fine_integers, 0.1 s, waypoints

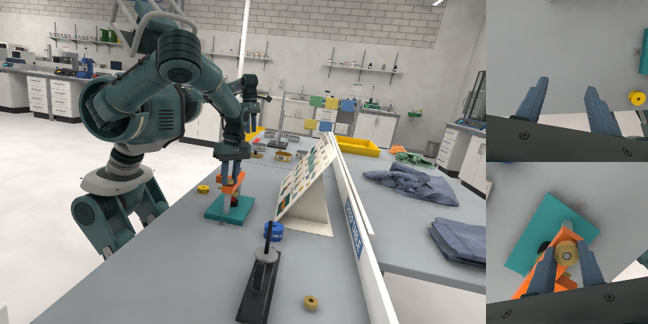R 363 -76 135, 0 0 -100, -66 -75 0, 27. L 336 328 234, 16 -5 -99, -25 -97 0, 48. Base. Camera 571 -902 448, -19 94 -28, 97 23 11
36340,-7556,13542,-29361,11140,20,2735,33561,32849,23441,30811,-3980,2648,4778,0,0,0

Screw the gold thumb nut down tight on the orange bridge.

36379,-7503,13621,-23659,20655,15,2237,33597,32849,23405,30779,-3962,2844,4778,-36,-1,1
